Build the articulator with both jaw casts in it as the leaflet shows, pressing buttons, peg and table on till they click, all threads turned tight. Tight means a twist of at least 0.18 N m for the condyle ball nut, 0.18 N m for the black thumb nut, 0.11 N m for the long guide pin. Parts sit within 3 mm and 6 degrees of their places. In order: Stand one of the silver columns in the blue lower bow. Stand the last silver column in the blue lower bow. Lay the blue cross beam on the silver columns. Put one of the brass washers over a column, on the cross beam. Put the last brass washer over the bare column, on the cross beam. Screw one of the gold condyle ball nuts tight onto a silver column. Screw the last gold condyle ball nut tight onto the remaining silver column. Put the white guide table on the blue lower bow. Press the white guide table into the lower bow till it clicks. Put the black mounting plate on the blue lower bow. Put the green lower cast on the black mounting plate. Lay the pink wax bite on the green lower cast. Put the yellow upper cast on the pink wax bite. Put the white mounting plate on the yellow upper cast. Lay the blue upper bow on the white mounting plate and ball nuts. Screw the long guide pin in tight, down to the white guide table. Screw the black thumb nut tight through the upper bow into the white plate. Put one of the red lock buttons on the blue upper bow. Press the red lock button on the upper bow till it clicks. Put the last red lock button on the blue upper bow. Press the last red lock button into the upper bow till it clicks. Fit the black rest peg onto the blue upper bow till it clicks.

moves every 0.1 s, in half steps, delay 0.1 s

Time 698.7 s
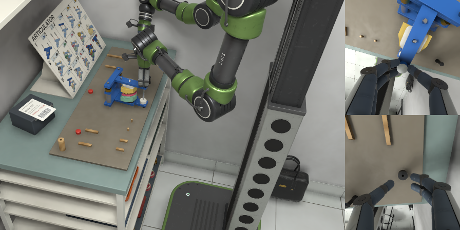C544 R488762633500600500520500598034t500474646i512525647m488525646e553688592 L492744552499600499509501600015t500518645i512486646m488485646e548694468

L504498499502648498500
L504496497502648498500
L505496497502642498500t500496499i500503499m500504499
L505496497502608498500t500499500i500501500m500501500
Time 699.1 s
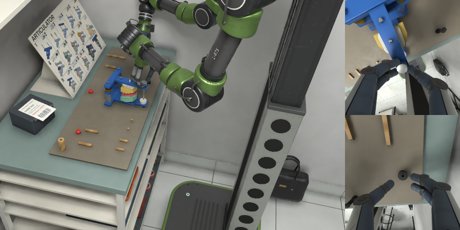C544 R488762633500600500520500598034t500474646i512525647m488525646e553688592 L492744552499600499578501563015t500518645i512486646m488485646e539692476

L504496497502560498500t500501500i500499500m500499500
L504498497500488498500t500502500i500498500m500498500
L502498498500424500500t500502500
L502500498500380500500
